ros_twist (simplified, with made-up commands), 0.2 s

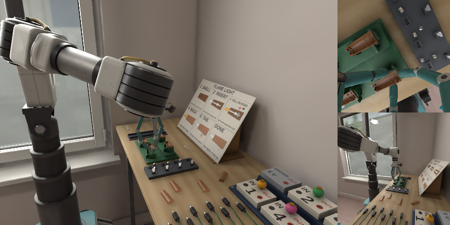R 397 -137 57, 0 0 -100, -86 -51 0, 22, tips 0 -18 199, 14 8 199, -15 8 200. Base. Camera 169 -924 492, 34 88 -33, 93 -36 0

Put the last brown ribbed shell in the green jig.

twist: {linear: {x: 0.004, y: 0.003, z: -0.057}, angular: {x: 0.04, y: 0.11, z: -0.02}}
gripper: {position: 0.018}
thumb: {thumb_x: 0.000, thumb_y: 0.000, thumb_z: 0.000}
index: {index_x: 0.000, index_y: 0.000, index_z: 0.000}
middle: {middle_x: 0.000, middle_y: 0.000, middle_z: 0.000}
cmd_vel: {linear: {x: 0.000, y: 0.000}, angular: {z: 0.00}}
